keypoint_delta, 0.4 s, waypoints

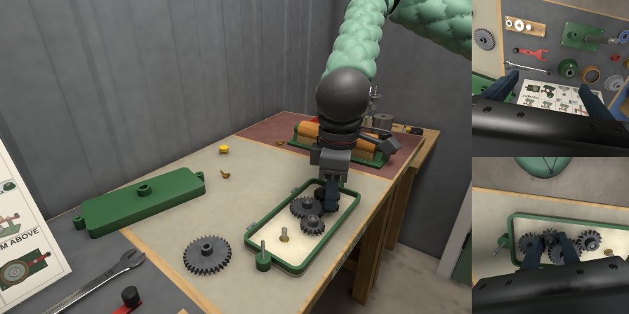R 171 329 445, 0 100 0, -39 0 -92, 33. L -271 91 142, 0 100 0, -71 0 -70, 110. Camera 366, -3 45 89, 100 7 0

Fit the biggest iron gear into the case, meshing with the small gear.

R482460492499500501499500501 L501499500
